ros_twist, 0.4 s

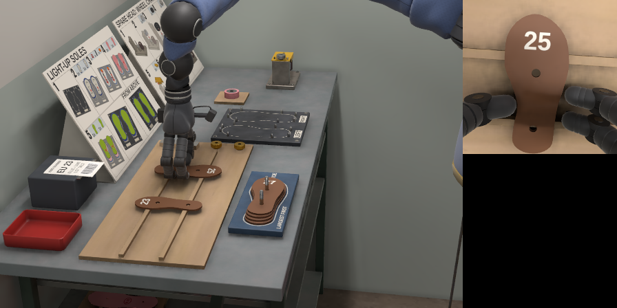R 747 -343 20, 0 0 -100, 33 94 0, 50, tips 0 -37 160, 15 36 162, -15 36 162. Camera 870 1295 789, -13 -90 -41, -99 16 -3

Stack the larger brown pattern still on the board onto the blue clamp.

twist: {linear: {x: 0.003, y: 0.002, z: -0.009}, angular: {x: 0.00, y: 0.00, z: 0.00}}
gripper: {position: 0.050}
thumb: {thumb_x: 0.000, thumb_y: 0.000, thumb_z: 0.000}
index: {index_x: 0.000, index_y: 0.000, index_z: 0.000}
middle: {middle_x: 0.000, middle_y: 0.000, middle_z: 0.000}
